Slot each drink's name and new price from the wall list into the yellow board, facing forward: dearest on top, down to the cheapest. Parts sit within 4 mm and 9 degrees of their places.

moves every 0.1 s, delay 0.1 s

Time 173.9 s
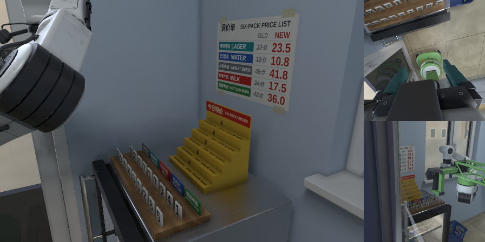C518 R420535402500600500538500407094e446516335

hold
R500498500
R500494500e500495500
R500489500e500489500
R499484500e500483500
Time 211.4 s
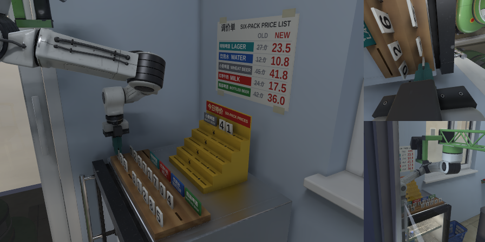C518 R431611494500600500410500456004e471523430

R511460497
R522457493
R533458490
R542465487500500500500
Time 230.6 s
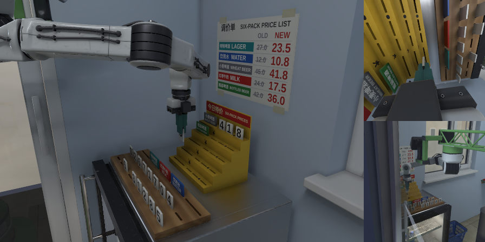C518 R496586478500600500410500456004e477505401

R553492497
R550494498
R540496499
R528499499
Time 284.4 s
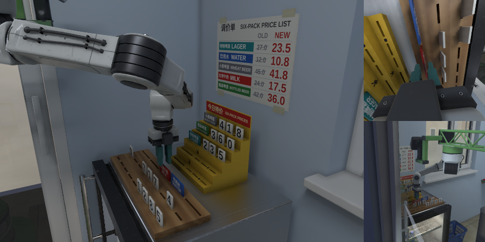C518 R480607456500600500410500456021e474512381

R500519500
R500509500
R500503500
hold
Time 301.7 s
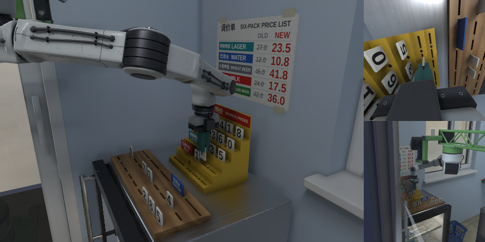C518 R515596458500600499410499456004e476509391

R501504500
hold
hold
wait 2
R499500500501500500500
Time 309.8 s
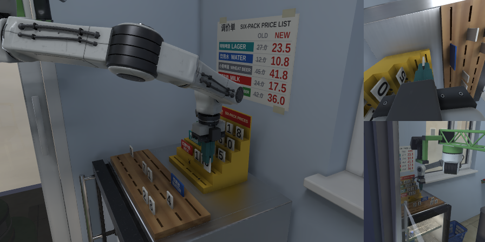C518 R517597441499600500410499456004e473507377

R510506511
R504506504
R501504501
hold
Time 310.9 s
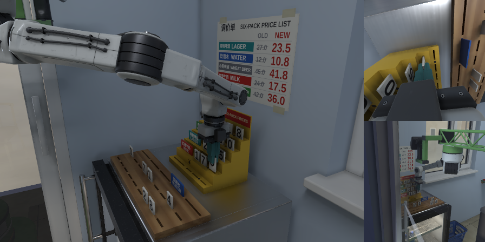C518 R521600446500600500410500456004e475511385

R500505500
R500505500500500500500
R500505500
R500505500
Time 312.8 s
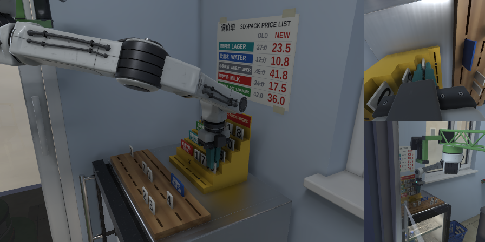C518 R521605446499600501410500457010e474514386

R498477499
R490475495
R479481490
R466493485
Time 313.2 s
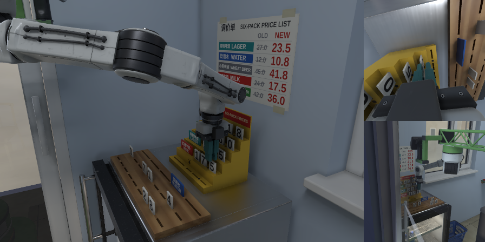C518 R518597444500600501410500457010e474509382

R455506480499500500511
R451514479e488501468
R454517480499500500500
R464517484
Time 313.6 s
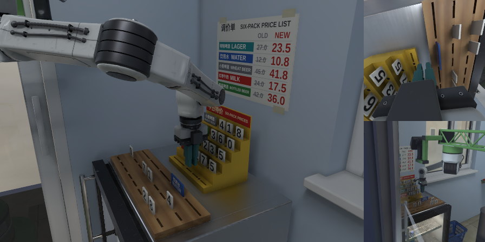C518 R500600436500600500410500457010e470506370

R475514489
R487511494
R495508498
hold
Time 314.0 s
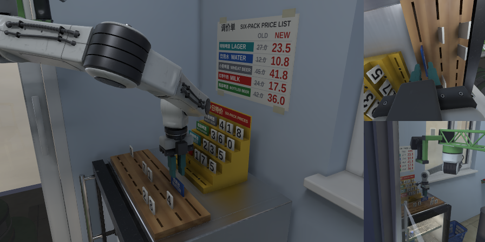C518 R491605432500600500410500457021e467508364

R499501500
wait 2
R500500500
hold
R500502500
R500512500
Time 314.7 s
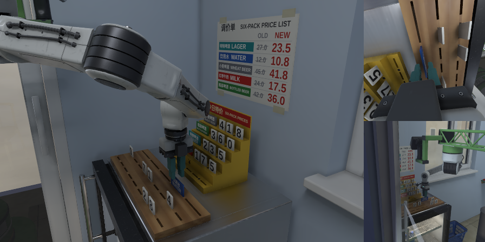C518 R491606432500600500410500457021e467509364

R501521501500500500479
R501518501
R500509500
R500503499
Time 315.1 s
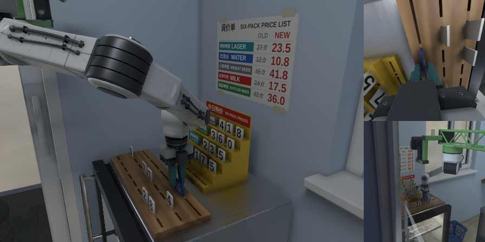C518 R491613433500600500410500457021e467513365

hold
hold
R500491500
R500483502
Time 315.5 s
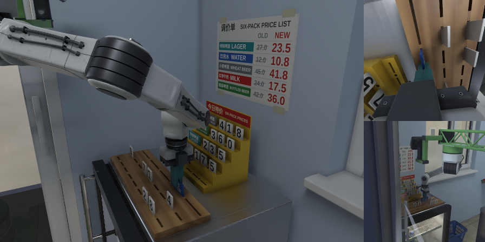C518 R491613433500600500410500457004e467513366

R500482513
R500487526
R501492539
R501496546
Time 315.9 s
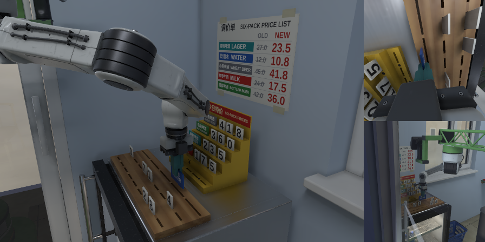C518 R491607440500600500410500457004e469510369

R500498550
R501498550
R501499550
R501500549
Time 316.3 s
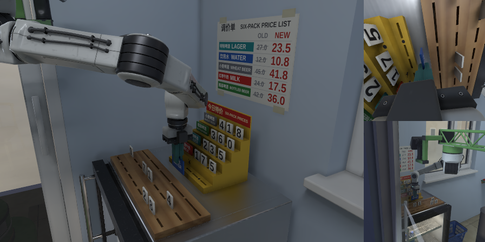C518 R492606461500600499410499457004e475512386

R500501546
R500501541
R500502532
R501503521
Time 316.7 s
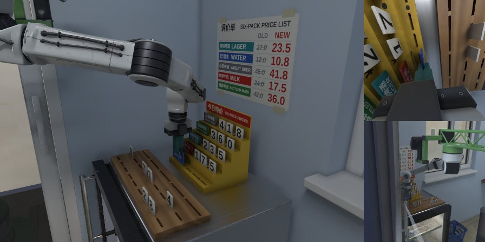C518 R492607480500600499410499457004e476515405

R501504511
R500505504
hold
hold
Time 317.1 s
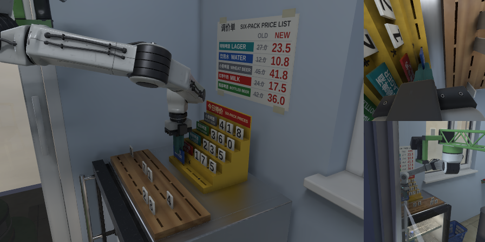C518 R493609484500600500410500457004e476517411

hold
R500500500
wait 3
R500500500
R500502500501499500500
R500503500
R500504499
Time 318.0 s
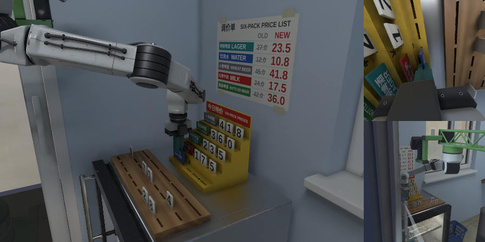C518 R493609484500600500410500456004e476517410

R500505500
R500506500
R500506500
R500505500
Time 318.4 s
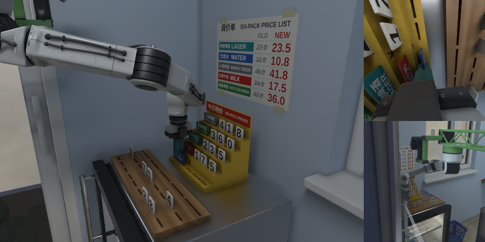C518 R493612484500600501410500456004e475519411

R500505500
hold
hold
R499500500500500501514
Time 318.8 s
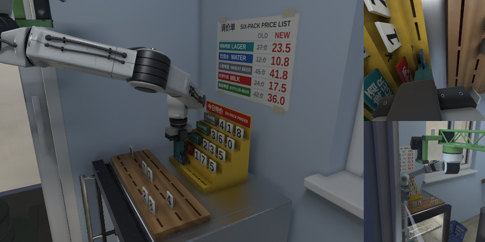C518 R493614484500600501410500456004e475520411

R499500500500500501506
hold
hold
hold
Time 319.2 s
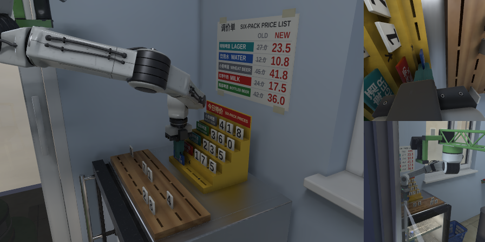C518 R493613484499600500410500456004e475520411

hold
hold
hold
hold
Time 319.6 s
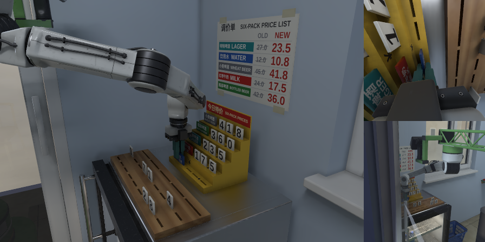C518 R493614484499600500410499456010e475520411

hold
R500488500
R499477498
R495471492
R488473483
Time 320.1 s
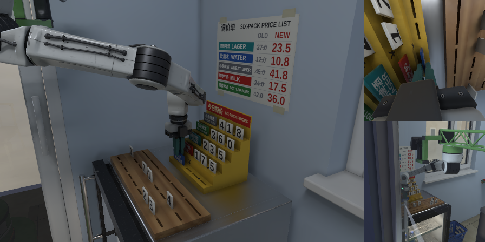C518 R493609484499600501410500456010e476517410

R479482472
R472492462500500500511
R469500457
R468503457499501500500e495498460
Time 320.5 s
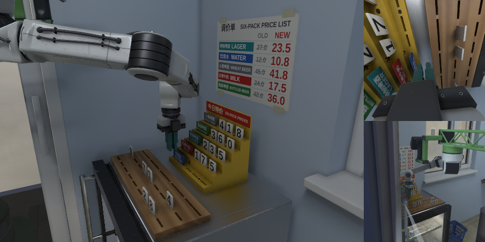C518 R485601473500600501410500456010e477510397

R469505458e494498464
R472506461e493497467
R478506469e493499473
R485506479e495500482
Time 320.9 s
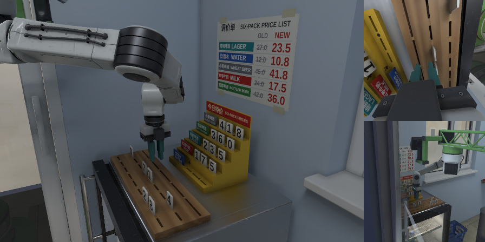C518 R471603455500600500410500457021e474508381

R491507489e498501492
R496506496e499504497
R499503499e500502500
Re500500499
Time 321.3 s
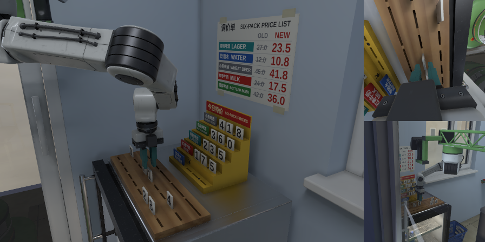C518 R467606449500600500410500457021e472509376

hold
hold
hold
hold
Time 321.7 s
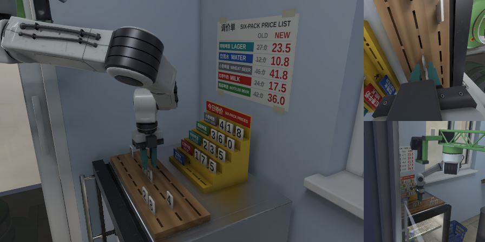C518 R467606449500600500410500457021e472509376

R500512500
R500523500500500500479
R500520500
R500509500
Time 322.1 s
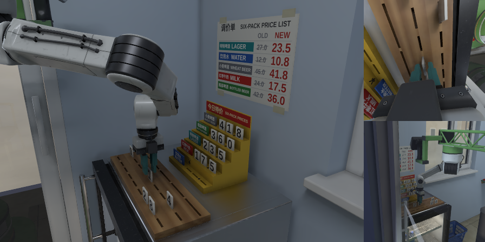C518 R467612449500600500410499457021e472513377

hold
hold
R500500500
hold
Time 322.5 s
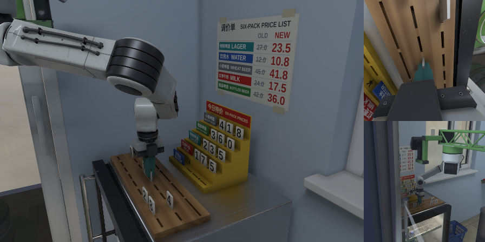C518 R467614449500600500410500457004e472514378

hold
R500491500
R502483501
R515482507
R530487514
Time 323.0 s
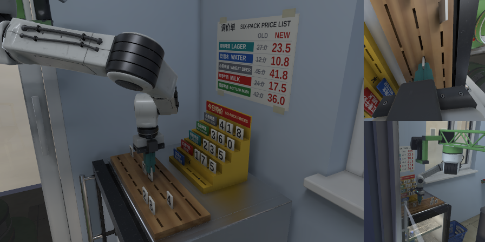C518 R468609450500600500410500457004e472512377

R542492520
R548495522
R550498523
R548500522
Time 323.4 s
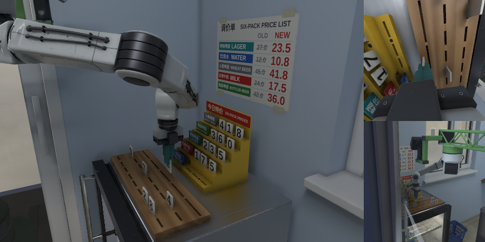C518 R487606458499600500410499457004e474511384

R538502517
R527504512
R515505507
R506506503
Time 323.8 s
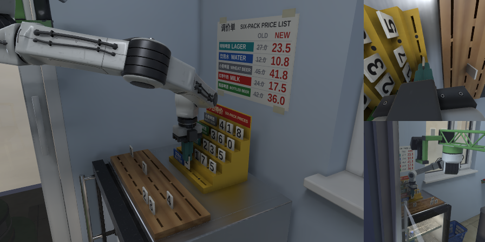C518 R500607464499600500410499457004e476514394

R501505501
R500502500
hold
hold
hold
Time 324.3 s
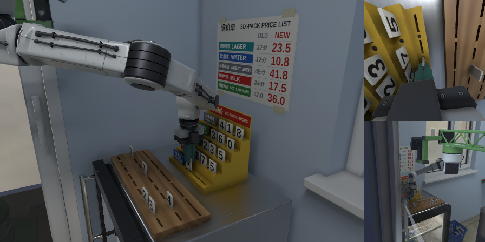C518 R502609465500600500410500457004e476515395

R500500499
R500502499501499500500
R500504499
R500505499
R500505500
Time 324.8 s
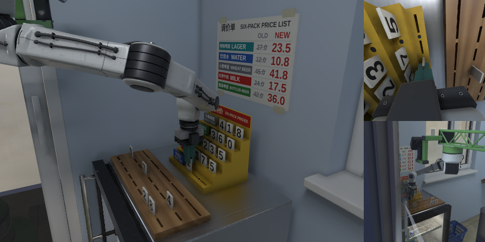C518 R502610465500600501410500456004e476516395

R500505500
R500506500
R500505500
R500505500
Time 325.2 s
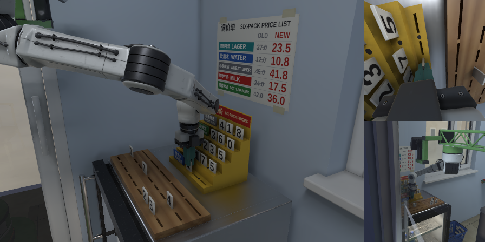C518 R502613465500600501410500456004e475518395

R500503500
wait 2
R500500500500500500515
R500500500500500500506
hold
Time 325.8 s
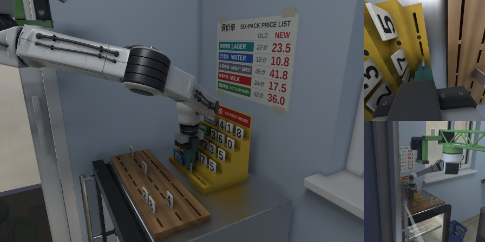C518 R502614465500600501410500456004e475518396

hold
hold
R500500500
hold
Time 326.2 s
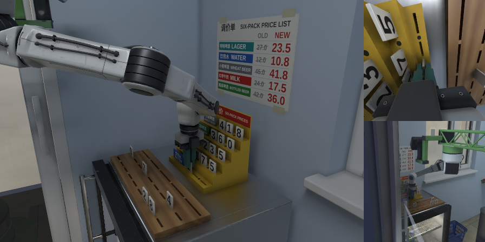C518 R502614464500600501410500456010e475518396

hold
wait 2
R500488500
R498476501
R490471506
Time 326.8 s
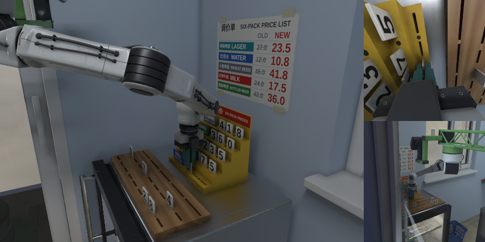C518 R502614464500600501410500456010e475518395

R479475512
R466483520
R457490525500500500511
R452496527e501501518
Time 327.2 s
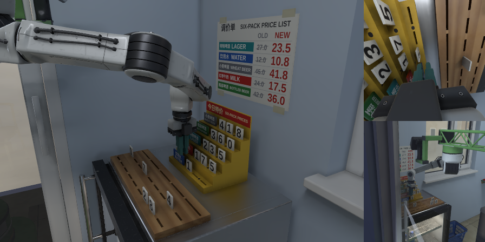C518 R494602469500600501410500456010e477510396

R452500527e501502523
R452502527e500504529
R452502527499500500500
R452502527
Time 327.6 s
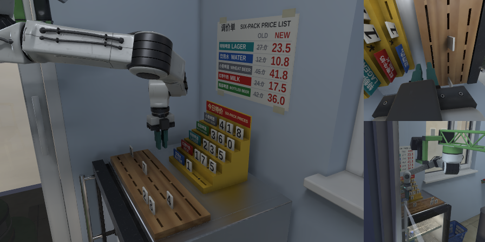C518 R474602481500600501410500456020e477511405

R452504527
R453504527
R456504525
R466504519
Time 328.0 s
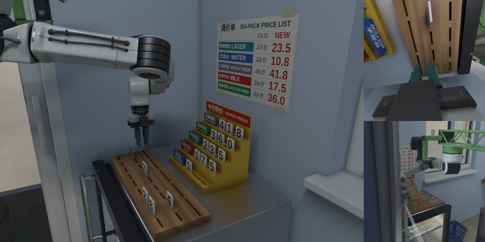C518 R454603493500600500410500456021e476513420

R477505513
R487506507
R494506503
hold
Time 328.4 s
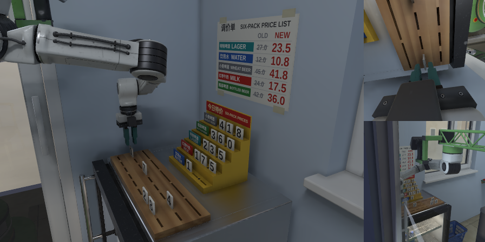C518 R443605499500600500410500456021e473515430

R500501500
hold
hold
hold
R500511500
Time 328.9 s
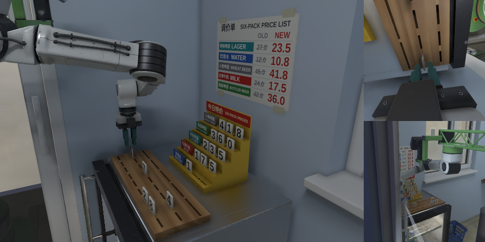C518 R443606500500600500410500456021e473516430

R501522501500500500479
R500520501
R500509500
R500502499
